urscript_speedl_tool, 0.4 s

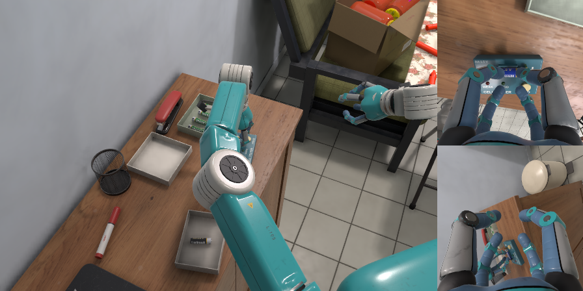R 315 793 768, -45 64 62, -31 54 -78, 38, tips 0 -26 123, 26 0 124, 0 26 123, -25 0 124. L 16 871 721, -1 100 -1, -54 0 84, 26, tips 0 20 123, 20 0 122, 0 -19 123, -20 0 123. Camera 926, -3 78 63, 100 4 0

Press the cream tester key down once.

speedl(in_tool([0.000, 0.000, 0.000, 0.00, 0.00, 0.00]), a=5) # right
rq_move(178) # right
set_thumb([0.000, 0.000, 0.000]) # right
set_index([0.000, 0.000, 0.000]) # right
set_middle([0.000, 0.000, 0.000]) # right
set_ring([0.000, 0.000, 0.000]) # right
speedl(in_tool([-0.087, -0.003, -0.024, 0.00, 0.00, 0.00]), a=5) # left
rq_move(216) # left
set_thumb([0.000, -0.005, 0.002]) # left
set_index([-0.001, 0.000, 0.003]) # left
set_middle([0.000, 0.003, 0.003]) # left
set_ring([0.001, 0.000, 0.003]) # left
